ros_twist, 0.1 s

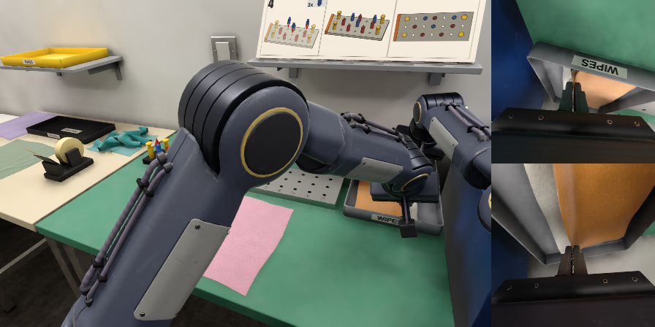R 805 -112 41, 57 10 -81, 0 99 12, 2. L 619 -110 41, 66 -15 -74, -1 98 -21, 2. Base. Camera 12 -51 451, 77 40 -49, 43 -90 -7

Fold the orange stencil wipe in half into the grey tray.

right_twist: {linear: {x: 0.002, y: -0.031, z: -0.013}, angular: {x: -0.16, y: 0.01, z: 0.00}}
right_gripper: {position: 0.000}
left_twist: {linear: {x: 0.000, y: -0.026, z: -0.015}, angular: {x: -0.05, y: -0.07, z: 0.01}}
left_gripper: {position: 0.000}
cmd_vel: {linear: {x: 0.000, y: 0.000}, angular: {z: 0.00}}
